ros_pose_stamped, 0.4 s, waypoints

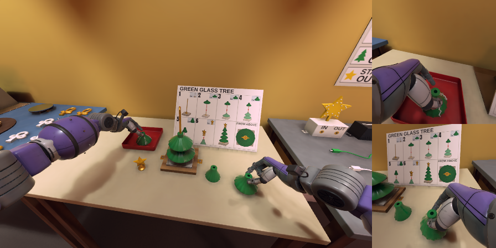R 558 -166 60, 8 61 -79, 99 -13 0, 10, tips 14 29 124, 15 64 125, 7 44 67, -10 41 59. L 761 321 67, 30 -54 -79, -87 -50 0, 22, tips 15 -21 124, 15 -73 125, 6 -43 73, -10 -40 65. Base. Head 8 32. Camera 211 12 473, 84 12 -52, 14 -99 0
right_pose: {position: {x: 0.5579, y: -0.1656, z: 0.0603}, orientation: {x: -0.712, y: -0.623, z: -0.244, w: 0.213}}
right_gripper: {position: 0.0099}
right_thumb: {thumb_x: 0.0138, thumb_y: 0.0292, thumb_z: 0.1242}
right_index: {index_x: 0.0153, index_y: 0.0643, index_z: 0.1254}
right_middle: {middle_x: 0.0067, middle_y: 0.0439, middle_z: 0.0668}
right_ring: {ring_x: -0.0101, ring_y: 0.0410, ring_z: 0.0587}
left_pose: {position: {x: 0.7606, y: 0.3213, z: 0.0669}, orientation: {x: 0.818, y: -0.474, z: 0.281, w: 0.165}}
left_gripper: {position: 0.0218}
left_thumb: {thumb_x: 0.0150, thumb_y: -0.0211, thumb_z: 0.1242}
left_index: {index_x: 0.0151, index_y: -0.0729, index_z: 0.1254}
left_middle: {middle_x: 0.0060, middle_y: -0.0430, middle_z: 0.0725}
left_ring: {ring_x: -0.0097, ring_y: -0.0403, ring_z: 0.0652}
base: {forward: 0.0000, left: 0.0000, turn_left: 0.000}
head: {pan: 0.138, tilt: 0.550}

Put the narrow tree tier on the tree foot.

right_pose: {position: {x: 0.5670, y: -0.1413, z: 0.1483}, orientation: {x: -0.708, y: -0.628, z: -0.242, w: 0.215}}
right_gripper: {position: 0.0000}
right_thumb: {thumb_x: 0.0169, thumb_y: 0.0464, thumb_z: 0.1192}
right_index: {index_x: 0.0175, index_y: 0.0478, index_z: 0.1204}
right_middle: {middle_x: 0.0068, middle_y: 0.0449, middle_z: 0.0629}
right_ring: {ring_x: -0.0100, ring_y: 0.0414, ring_z: 0.0577}
left_pose: {position: {x: 0.7159, y: 0.3099, z: 0.1140}, orientation: {x: 0.815, y: -0.478, z: 0.283, w: 0.164}}
left_gripper: {position: 0.0155}
left_thumb: {thumb_x: 0.0156, thumb_y: -0.0269, thumb_z: 0.1232}
left_index: {index_x: 0.0156, index_y: -0.0667, index_z: 0.1244}
left_middle: {middle_x: 0.0060, middle_y: -0.0433, middle_z: 0.0729}
left_ring: {ring_x: -0.0098, ring_y: -0.0402, ring_z: 0.0657}
base: {forward: 0.0002, left: -0.0001, turn_left: 0.000}
head: {pan: 0.137, tilt: 0.550}
